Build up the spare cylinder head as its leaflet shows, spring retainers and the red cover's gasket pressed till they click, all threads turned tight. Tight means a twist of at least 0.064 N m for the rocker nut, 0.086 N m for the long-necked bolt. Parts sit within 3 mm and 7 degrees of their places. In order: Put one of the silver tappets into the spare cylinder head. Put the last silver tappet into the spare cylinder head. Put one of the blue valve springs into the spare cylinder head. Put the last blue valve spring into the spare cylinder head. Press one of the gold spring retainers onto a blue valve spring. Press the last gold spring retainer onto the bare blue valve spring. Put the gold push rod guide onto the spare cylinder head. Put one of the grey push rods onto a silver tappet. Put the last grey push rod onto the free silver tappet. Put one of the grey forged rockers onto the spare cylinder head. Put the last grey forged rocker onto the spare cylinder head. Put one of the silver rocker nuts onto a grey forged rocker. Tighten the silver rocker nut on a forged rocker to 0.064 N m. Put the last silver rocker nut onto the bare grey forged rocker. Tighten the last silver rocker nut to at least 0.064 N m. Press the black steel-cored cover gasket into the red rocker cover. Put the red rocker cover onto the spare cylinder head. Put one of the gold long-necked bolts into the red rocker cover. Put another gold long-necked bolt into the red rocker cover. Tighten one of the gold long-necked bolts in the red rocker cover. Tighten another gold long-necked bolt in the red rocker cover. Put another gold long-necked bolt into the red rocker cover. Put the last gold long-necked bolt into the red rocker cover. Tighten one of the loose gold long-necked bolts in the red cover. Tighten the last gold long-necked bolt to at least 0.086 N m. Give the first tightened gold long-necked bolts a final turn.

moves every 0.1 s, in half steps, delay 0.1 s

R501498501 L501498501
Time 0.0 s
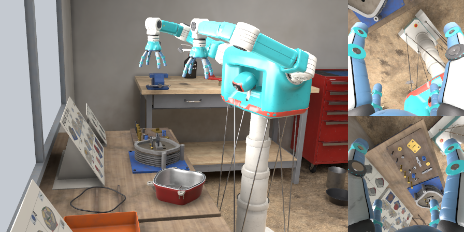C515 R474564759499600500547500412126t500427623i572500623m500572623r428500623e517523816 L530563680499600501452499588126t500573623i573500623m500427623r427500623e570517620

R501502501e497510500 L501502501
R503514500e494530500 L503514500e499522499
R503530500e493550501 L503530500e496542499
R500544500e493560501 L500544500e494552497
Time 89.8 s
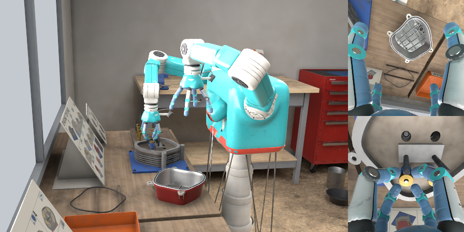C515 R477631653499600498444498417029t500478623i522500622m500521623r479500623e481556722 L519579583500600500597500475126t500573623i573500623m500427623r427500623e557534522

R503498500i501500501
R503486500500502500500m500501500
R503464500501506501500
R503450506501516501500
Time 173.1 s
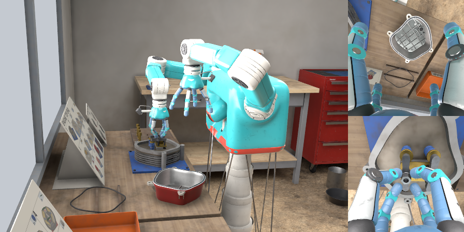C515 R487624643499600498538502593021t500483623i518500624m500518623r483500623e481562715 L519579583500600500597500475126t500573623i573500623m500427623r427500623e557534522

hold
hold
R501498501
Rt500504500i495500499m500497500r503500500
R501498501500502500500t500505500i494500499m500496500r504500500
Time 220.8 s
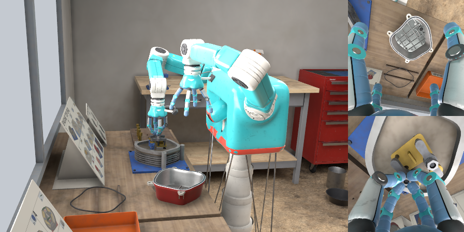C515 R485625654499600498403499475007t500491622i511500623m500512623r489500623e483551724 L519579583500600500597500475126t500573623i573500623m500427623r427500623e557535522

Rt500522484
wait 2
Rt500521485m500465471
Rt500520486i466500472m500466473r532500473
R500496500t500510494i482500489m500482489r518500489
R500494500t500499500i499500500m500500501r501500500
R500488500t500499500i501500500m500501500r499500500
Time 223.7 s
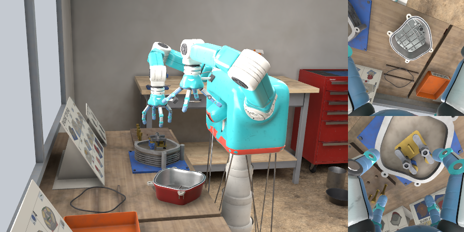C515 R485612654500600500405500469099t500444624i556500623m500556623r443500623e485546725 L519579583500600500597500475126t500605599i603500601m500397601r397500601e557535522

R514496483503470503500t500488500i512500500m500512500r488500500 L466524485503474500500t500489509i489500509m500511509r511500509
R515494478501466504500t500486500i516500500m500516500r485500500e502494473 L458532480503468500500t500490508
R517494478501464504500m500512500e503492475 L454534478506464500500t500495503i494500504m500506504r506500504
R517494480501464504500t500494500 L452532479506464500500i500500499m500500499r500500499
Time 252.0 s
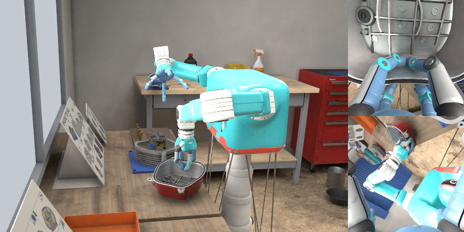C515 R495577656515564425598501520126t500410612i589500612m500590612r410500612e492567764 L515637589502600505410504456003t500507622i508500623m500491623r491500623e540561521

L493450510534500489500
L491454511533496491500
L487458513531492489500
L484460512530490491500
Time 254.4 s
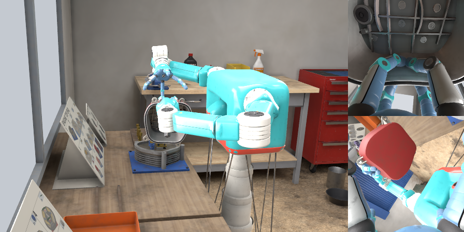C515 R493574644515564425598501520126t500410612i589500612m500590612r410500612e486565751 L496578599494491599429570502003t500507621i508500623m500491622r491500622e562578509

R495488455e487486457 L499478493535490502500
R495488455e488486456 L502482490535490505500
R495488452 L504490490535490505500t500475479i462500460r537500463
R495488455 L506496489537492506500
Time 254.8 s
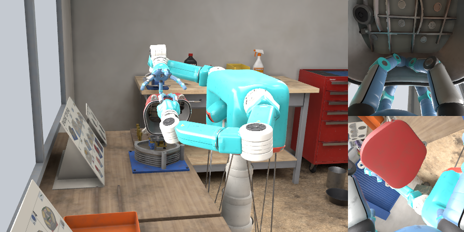C515 R492572634515564425598501521126t500410612i589500612m500590612r410500612e483562741 L496574597487465593426566515003t500507621i508500623m500491622r492500622e565589510

R496490459 L506498486537492506500e508564511
R498492472 L504496490527492505500e507546510
R502494487 L506496497513496502500e503522506
L504496501
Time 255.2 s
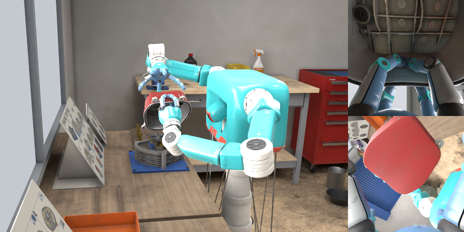C515 R490571626515564425598501520126t500410612i589500612m500590612r410500612e481561734 L496573594483446582423559524003t500507621i508500623m500491622r492500622e567598511

L503496503503500500500
R501498501
hold
hold
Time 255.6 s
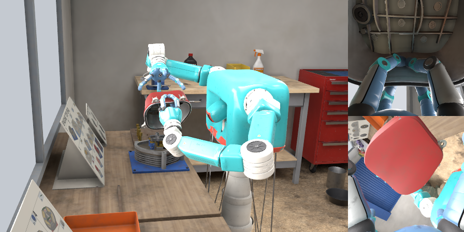C515 R490571626515564425598501520126t500410612i589500612m500590612r410500612e482561734 L497574594483445582423559524003t500507621i508500623m500491622r492500622e567599511

hold
L503494500
hold
Lt500476480i462500459m500538460
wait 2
R506510486497498497500
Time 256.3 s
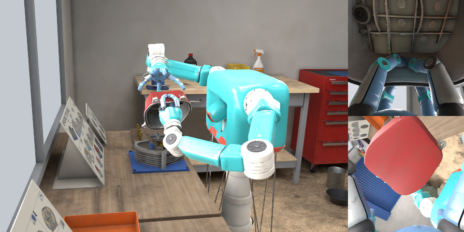C515 R490571626515564425598501520126t500410612i589500612m500590612r410500612e481561734 L497573594483445582423559524003t500507621i508500623m500491622r492500622e567599511

R509524469496498496500
R511532459494498494500
R511532456494498494500
R511528462
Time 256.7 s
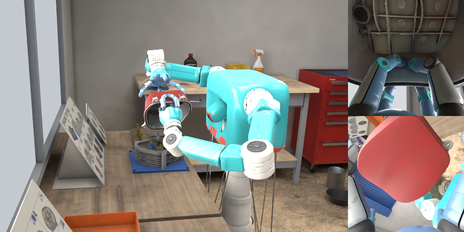C515 R492578618519560423597498522126t500410612i589500612m500590612r410500612e480567728 L497573594483445582423559524003t500507621i508500623m500491622r492500622e567599511

R510522468
R510520473
R509516478e499500482
R506508486
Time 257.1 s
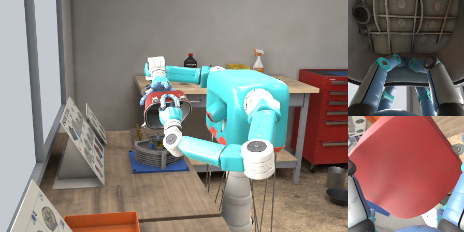C515 R494583611519560422597498522126t500410612i589500612m500590612r410500612e480569723 L497573594483445582423559524003t500507621i508500623m500491622r492500622e567599511

hold
hold
hold
Rt500504503i496500503m500496503r504500503
Rt500505504i495500504m500495504r505500504
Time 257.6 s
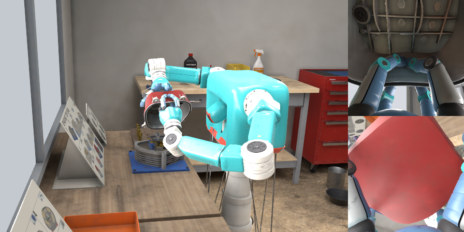C515 R494583611519560422597498522126t500410612i589500612m500589612r410500612e480568722 L497573594483445582423559524003t500507621i508500623m500491622r492500622e567599511

Rt500505504i495500504m500495504r505500504
Rt500505503i496500503m500495503r506500504
Rt500505503i495500503m500495503r507500504
Rt500501500i495500503m500499500r507500504 Lt500476481i461499458r537499463
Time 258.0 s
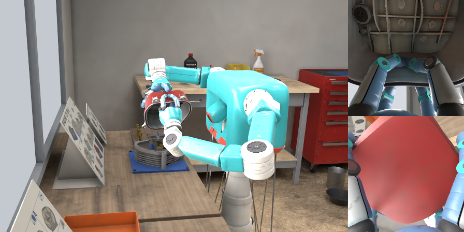C515 R494583611519560422597498522126t500416616i584500616m500584616r417500617e480568722 L497573594483445582423559524003t500507621i508500623m500491622r492500622e567599511

Ri495500503r505500503
Rr499500500
Rt500509505i487500506m500486507r514500506
Rt500520509i470500509m500469511r533500509
Rt500530510i455500508m500455510r548500508
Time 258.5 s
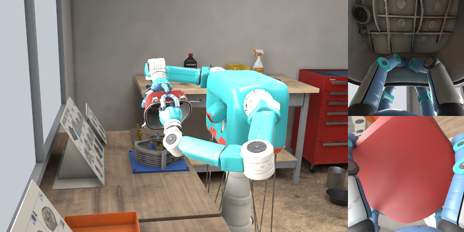C515 R494583611519560422597498522126t500417617i579500619m500582617r421500619e480568722 L497573594483445582423559524003t500507621i508500623m500491622r492500622e567599511

Rr546500507
hold
Rt500528508
R504498499500500500500
L503496503501500501500t500482487i467499471m501532472r531499475
Lt500493496i487500492m500513492r512500493
Lt500501500i501500500m500499500r499500500
R503496500 Lt500502500i502500500m500498500r498500500
Lt500503500i503500500m500497500r497500500
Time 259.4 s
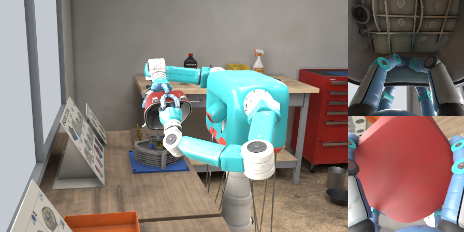C515 R494583611519560422598498522126t500419618i578500620m500581617r423500620e480569722 L497573594483445582423559525006t500509622i509500623m500490623r490500623e567599511

Lt500503500i504500500m500496500r497500500
Lt500514501i514500500m500487500r487500500
Lt500520501i520500500m500482500r484500500
Lt500518500i514500500m500487500r487500500
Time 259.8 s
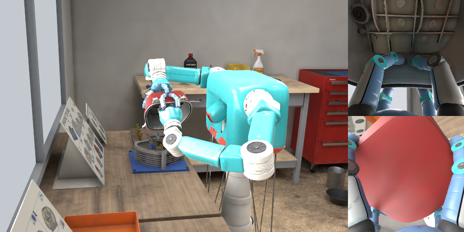C515 R494584611519560422597498522126t500419618i578500620m500581617r423500620e480569722 L497573594484444581423559525024t500518622i518500623m500482623r483500623e567599511

Lt500506500i507500500
Ri459500507m499456509 Lt500499500m500498500
hold
hold
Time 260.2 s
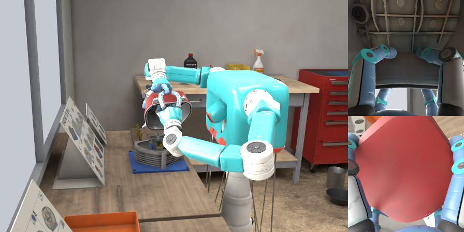C515 R494583611519560422597498522126t500419618i578500620m500581617r423500620e480568722 L497573594484444581423559525043t500528623i528500623m500472623r473500623e567599511

hold
L507508479t500505500i505500500m500495500r495500500
L512518458t500513500i513500500m500487500r486500500
L514520451496500499500t500521500i521500500m500479500r479500500
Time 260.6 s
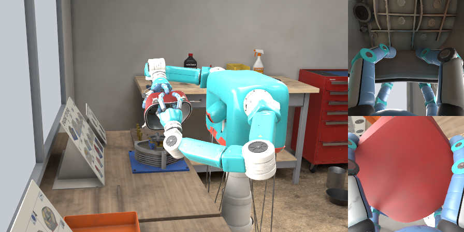C515 R494583611519560422597498522126t500419618i578500620m500581617r423500620e480568722 L498576589483444581423559525053t500533623i532500623m500467623r468500623e570598510

R503496503499502499500 L513516456490500498500t500525500i526500500m500475500r474500500
R501500510502514493500 L512512463480500497500t500525500i528500500m500472500r472500500
R500506517507528487500 L510508470470500495500t500526499i528500498m500472498r472500498
R500506520510534485500 L507506476465500492500t500520498i521500497m500479497r479500497
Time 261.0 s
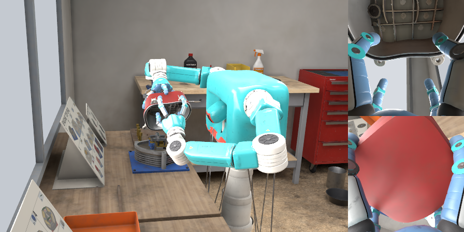C515 R494585612514561422599492511126t500419618i578500620m500581617r423500620e480567724 L500579581482457589425564516117t500565623i565500624m500435624r435500624e576588507

R500506520509534486500 L507508482465500492500t500511498
R500508520509534486500 L504510487463502494500t500505498
R500508520507534485500 L502512493463502494500
R498506518507534485500 L501514501465500492500t500501500
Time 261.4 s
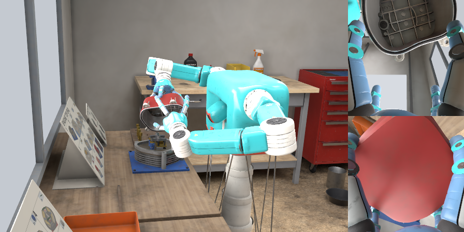C515 R493587617501565424597480485126t500419618i578500620m500581617r423500620e481562728 L500583578481484597429570497126t500577621i577500621m500424621r424500621e579576507

R500506520510534485500 L501516507465500492500
R500506520510534485500 L500516511462500492500t500499500e497460503
R498506518507534485500i459499507m499456509r545499506 L498518516462500492500
R498506518507534485500i460499507m499456509r546499506 L495518518463500494500
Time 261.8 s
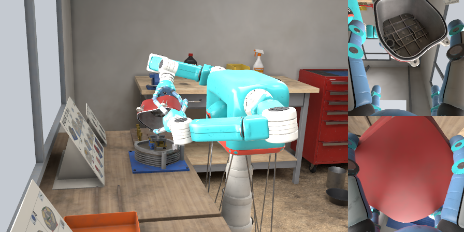C515 R492590621490570430586471459126t500419618i578500620m500581617r423500620e481558728 L500588580480513597433571477126t500577621i577500621m500424621r424500621e579568507

R500508520510534485500i460499507m499456509r545499506 L497518520463500494500
R500506520509534486500i460499507m499456509r545499506 L498516518463500494500
R500506520509534486500i460499507m499456509r545499506 L497516520462500492500
R498506518509534486500i460499507m499456509r545499506 L497516523462500492500
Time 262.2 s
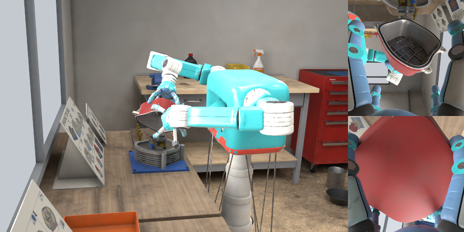C515 R491592625482577438569465436126t500419618i578500620m500581617r423500620e482555727 L499593584482540590436565458126t500577621i577500621m500424621r424500621e575565508

R498506518509532486500i460499507m499456509r545499506 L495516524463500494500
R500506517510532485500i460499507m499456509r545499506 L497516525465500492500
R501506518509534483500i460499507m499456509r545499506 L497516528465500492500
R498506518507534485500i460499507m499456509r545499506 L495516530462500492500
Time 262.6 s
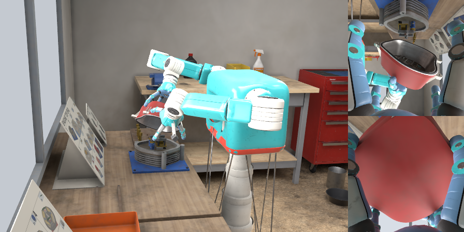C515 R490595629477583449545463419126t500419618i578500620m500581617r423500620e482553725 L497597590485563576440555442126t500577621i577500621m500424621r424500621e566562510

R498506518509532486500i460499507m499456509r545499506 L495514530462498492500
R498506518509534486500i460499507m499456509r545499506 L495514530463498494500
R498506518509534486500i460499507m499456509r545499506 L497514528463500494500
R498506518509532486500i460499507m498456509r545499506 L497514531463500494500
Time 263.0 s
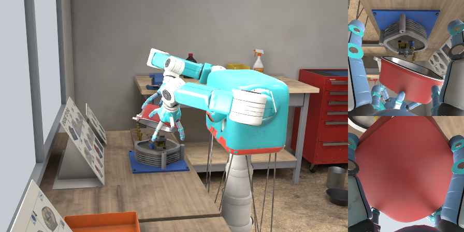C515 R489598633476589461518465408126t500419618i578500620m500581617r423500620e482552723 L496602596489583555442540428126t500577621i577500621m500424621r424500621e553559514

R498506518509532486500t500529508i460499507m498456509r545499506 L495516532463500494500
R498506518509534486500i460499507m498456509r545499506 L495516530465500492500
R500506517509534486500i460499507m498456509r546499506e503490492 L497514525468500492500
R500506517509534486500i460499507m498456509r546499506 L500506517479500495500
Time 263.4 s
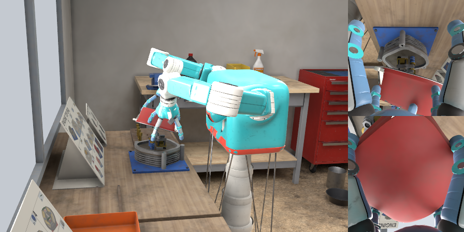C515 R489601637478594473490470405126t500419618i578500620m500581617r423500620e483551721 L495606602494595531444523420126t500577621i577500621m500424621r424500621e538555524

R498506518510532485500i460499507m498456509r546499506
R498506518509532483500i461498507m498456509r546498506 L503498500
R498506518509534486500i461498507m498456509r546498506
R498506518509534486500i461498507m498456509r546498506
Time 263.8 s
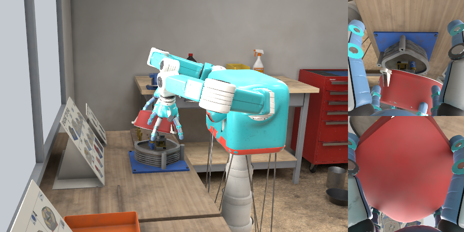C515 R488603641484597484463479410126t500419618i578500620m500581617r423500620e483551720 L495607602494596528444520419126t500577621i577500621m500424621r424500621e536555526

R498506518509534486500i461498507m498456509r546498506
R497506517509534486500i461498507m498456509r546498506
R498506518509532486500i461498507m498456509r546498506
R498506518507532485500i461498507m498456509r546498506
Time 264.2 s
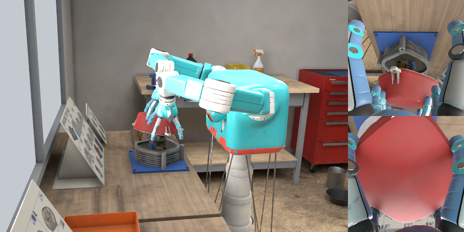C515 R487606645493600494439491422126t500419618i578500620m500581617r423500620e482552720 L495607602494596528444520419126t500577621i577500621m500424621r424500621e536555526

R497506517509532486500i461498507m498456509r546498506
R498500510506520492500i461498507m498456509r546498506
R503496503i461498507m498456509r546498506
Ri461498507m498456509r546498506
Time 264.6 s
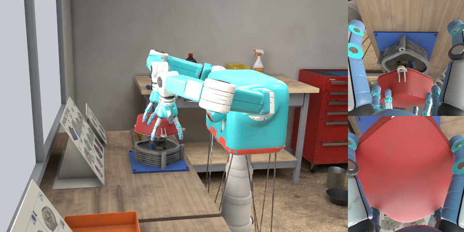C515 R487607648499600498427498432126t500419618i578500620m500581617r423500620e482554721 L495607602494596528444521419126t500577621i577500621m500424621r424500621e536555526

Rt499529508i461498507m498455509r546498506
Rt499529508i461498507m498455509r546498506
Rt499529508i461498507m498455509r546498506
Rt499529508i461498507m498455509r546498506
R503492500t499529508i461498507m498455508r546498506
Rt499529508i461498507m498455508r546498506
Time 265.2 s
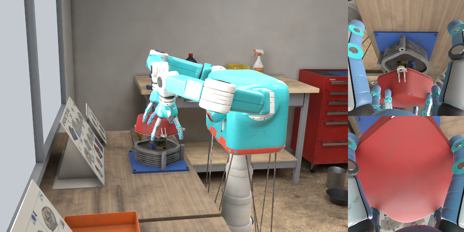C515 R487607648499600498427498431126t500419618i578500620m500581617r423500620e482554721 L495607602494596528444521419126t500577621i577500621m500424621r424500621e536555526

Rt499529508i462498507m498455509r546498506
Rt499529508i462498507m498455509r546498506
Rt499529508i462498507m498455508r546498506
R501502501t499529508i462498507m498455508r546498506
R501518501t499529508i462498507m498455508r546498506
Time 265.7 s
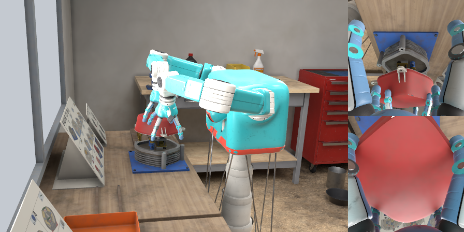C515 R487608648499600498427498431126t500419618i578500620m500581617r423500620e482554721 L495607602494596528444521419126t500577621i577500621m500424621r424500621e536555526

R501530501500500497500t499529508i462498507m498455508r546498506
R501532501t499529508i462498507m498455508r546498506e497512500
R503532500t499529508i462498507m498455508r546498506e497514497
R503530500t499529508i462498507m498455508r546498506e497514497
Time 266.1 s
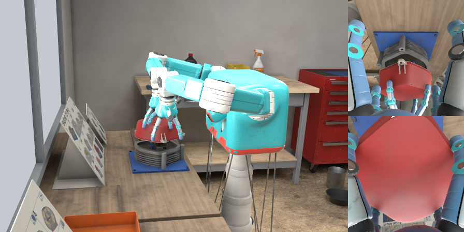C515 R486615648501600498427499431126t500419618i578500620m500581617r423500620e481557721 L495607602494596528444521419126t500577621i577500621m500424621r424500621e536555526

R503528500t499529508i462498507m498455508r546498506e497516497
R503522500t499529508i462498507m498455508r546498506
R503514500t499529508i462498507m498455508r546498506
Rt499529508i462498507m498455508r546498506
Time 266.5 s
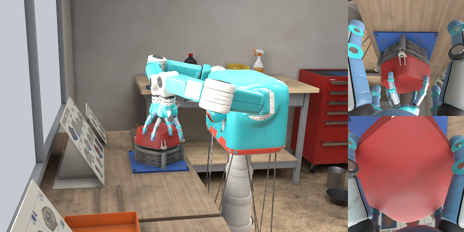C515 R487622648501600498427499431126t500419618i578500620m500581617r423500620e480561720 L495607602494596528444521419126t500577621i577500621m500424621r424500621e536555526

Rt499529508i462498507m498455508r546498506
Rt499529508i462498507m498455508r546498506
Rt499529508i462498507m498455508r546498506
R501496501t499529508i462498507m498455508r546498506
R501500499500502500500t499529508i463497507m498455508r546497506
R501502499t499529508i463497507m498455508r546497506
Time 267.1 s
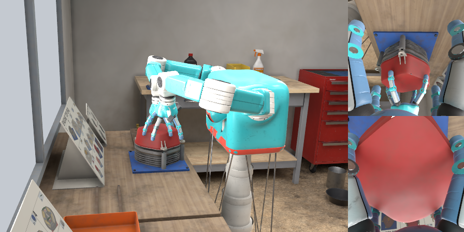C515 R486622648501600498427499431126t500419618i578500620m500581617r423500620e480561720 L495607602494596528444521419126t500577621i577500621m500424621r424500621e536555526

R503502500t499529508i463497507m497455508r546497506
R503502500t499529508i463497507m497455508r546497506
R503500500t499529508i463497507m497455508r546497506
R503500500t499529508i463497507m497455508r547497506
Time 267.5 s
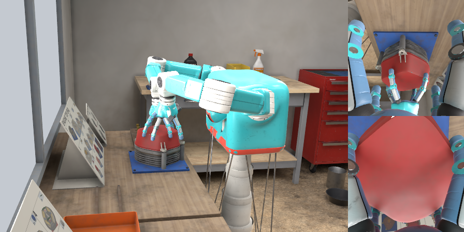C515 R486624648501600498427499432126t500419618i578500620m500581617r423500620e480562720 L495607602494596528444521419126t500577621i577500621m500424621r424500621e536555526

Rt499529508i463497507m497455508r547497506
R501498501t499529508i463497507m497455508r547497506
Rt499529508i463497507m497455508r547497506
Rt499529508i463497507m497455508r547497506
Rt499529508i463497507m497455508r547497506
Rt499529508i463497507m497455508r547497506
R501502501t499529508i463497507m497455508r547497506
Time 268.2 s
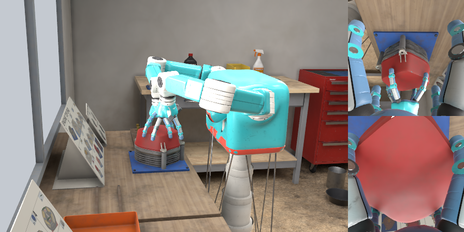C515 R486624648500600498427499432126t500419617i578500620m500581617r423500620e480562720 L495607602494596528444521419126t500577621i577500621m500424621r424500621e536555526

Rt499529508i463497507m497455508r547497506
Rt499530508i463497507m497455508r547497506
Rt499530508i463497507m497455508r547497506
Rt499530508i464497507m497455508r547497506
R501498501500500500500t499530508i464497507m497455508r547497506
Rt499530508i464497507m497455508r547497506
Rt499530508i464497507m497455508r547497506
Rt499530508i464497507m497455508r547497506
Rt499525508i469497507m498462509r540497507
Rt500510504i488499504m499485506r516499505
Rt500499500i501500500m500501500r499500500
Rt500498499i502500499m500502499r498500499
Rt500498498i502500498m500502498r498500498
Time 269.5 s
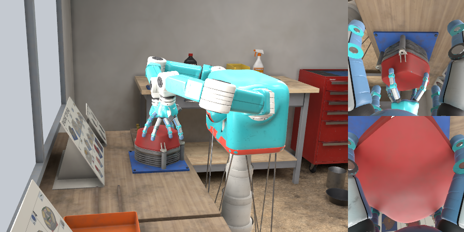C515 R486624648500600499427499432126t500416616i581500618m500584616r420500619e480562720 L495607602494596528444521419126t500577621i577500621m500424621r424500621e536555526

Rt500497498i503500498m500503498r497500498
Rt500492493i509500494m500509494r492500494
Rt500495496m500509494r492500495
Rt500498498i504500497m500504497
Rt500501501i501500499m500499500
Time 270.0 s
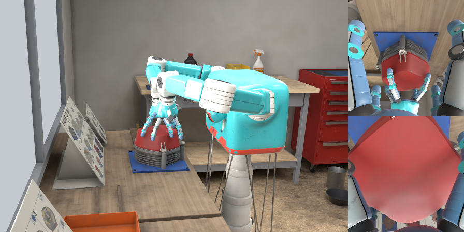C515 R486624648500600498427499432126t500410611i588500613m500592611r413500614e480562720 L495607602494596528444521419126t500577621i577500621m500424621r424500621e536555526

R501496499m500497502
R501490499t500501501
R501480501501500501500
R501472501
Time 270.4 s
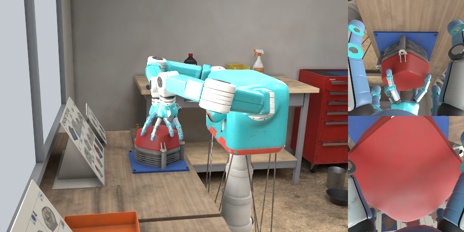C515 R486622648500600499427499432126t500411612i588500613m500589612r412500613e480561720 L495607602494596528444521419126t500577621i577500621m500424621r424500621e536555526

R501468501503500500500
R500476500
hold
R503496500
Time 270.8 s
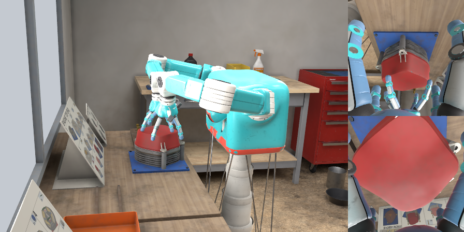C515 R486618648500600500427500432126t500411612i588500613m500589613r412500613e481559719 L495607602494596528444521419126t500577621i577500621m500424621r424500621e536555526

hold
hold
hold
R501488501t500505504i493500505m500493505r507500505 L507498479496496499500t500493502i492500502m500507502r507500502
R499478504500502500500t500511508i488500508m500488508r512500508 L515500455490494498500t500488502i487500502m500512502r512500502
